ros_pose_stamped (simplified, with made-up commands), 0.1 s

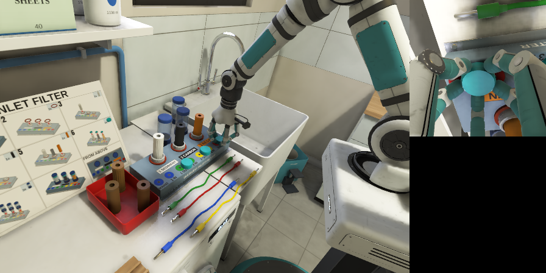R 504 -199 59, 0 0 -100, 98 19 0, 36, tips 0 -25 146, 25 -9 146, 15 22 146, -15 21 146, -24 -8 145. Base. Camera 350 576 599, 23 -79 -57, -92 -36 14
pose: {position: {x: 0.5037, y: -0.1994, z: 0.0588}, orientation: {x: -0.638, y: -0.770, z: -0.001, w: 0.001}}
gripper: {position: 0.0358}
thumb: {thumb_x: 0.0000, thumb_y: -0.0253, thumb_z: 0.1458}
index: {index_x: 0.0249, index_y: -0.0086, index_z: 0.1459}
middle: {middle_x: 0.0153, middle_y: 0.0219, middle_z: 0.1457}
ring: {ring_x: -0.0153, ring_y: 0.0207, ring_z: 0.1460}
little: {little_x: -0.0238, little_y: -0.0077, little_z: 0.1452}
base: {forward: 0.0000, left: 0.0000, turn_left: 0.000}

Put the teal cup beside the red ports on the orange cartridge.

pose: {position: {x: 0.5037, y: -0.1997, z: 0.0834}, orientation: {x: -0.637, y: -0.771, z: -0.001, w: 0.001}}
gripper: {position: 0.0209}
thumb: {thumb_x: 0.0000, thumb_y: -0.0075, thumb_z: 0.1366}
index: {index_x: 0.0001, index_y: 0.0002, index_z: 0.1315}
middle: {middle_x: 0.0013, middle_y: -0.0001, middle_z: 0.1317}
ring: {ring_x: 0.0002, ring_y: -0.0011, ring_z: 0.1309}
little: {little_x: -0.0004, little_y: 0.0006, little_z: 0.1321}
